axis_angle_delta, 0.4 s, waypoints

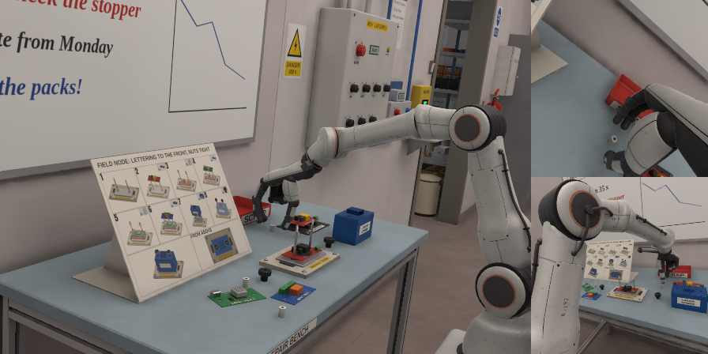R 727 -112 36, 6 0 -100, 100 0 6, 55, tips 21 28 177, 34 104 178, 9 104 178, -14 57 93, -31 56 84. Base. Camera -67 1358 513, 48 -85 -21, -85 -51 10

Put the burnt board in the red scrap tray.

position: 0.0 0.0 2.7; gripper: 5.5; thumb: 0.0 -0.1 0.0; index: 0.0 0.0 0.0; middle: 0.0 0.0 0.0; ring: 0.0 0.0 0.0; little: 0.1 0.0 0.1
